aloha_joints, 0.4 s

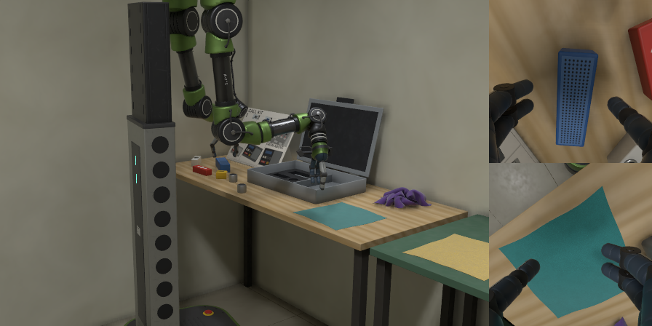R joints 4 -3 102 -40 -104 -87, 429 -313 133, 0 1 -100, 26 97 1, 66, tips 0 -42 145, 12 41 147, -12 41 147. L joints 35 11 77 -32 -111 -55, 389 507 83, 3 2 -100, -97 26 -2, 80, tips 0 49 145, 12 -48 147, -12 -48 147. Torso joints 774. Base. Camera -717 -2191 712, 40 89 -23, 91 -41 0
[0.619, 0.200, 1.343, -0.557, -1.939, -0.968, 0.64, 0.000, 0.049, 0.145, 0.012, -0.048, 0.147, -0.012, -0.048, 0.147, 0.070, -0.044, 1.775, -0.700, -1.813, -1.523, 0.53, 0.000, -0.042, 0.145, 0.012, 0.041, 0.147, -0.012, 0.041, 0.147, 0.774, 0.000, 0.000, 0.000]

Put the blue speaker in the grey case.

[0.620, 0.214, 1.307, -0.555, -1.942, -0.956, 0.63, 0.000, 0.050, 0.145, 0.012, -0.048, 0.147, -0.012, -0.048, 0.147, 0.070, -0.045, 1.777, -0.700, -1.813, -1.523, 0.53, 0.000, -0.043, 0.145, 0.012, 0.041, 0.147, -0.012, 0.041, 0.147, 0.774, 0.000, 0.000, 0.000]
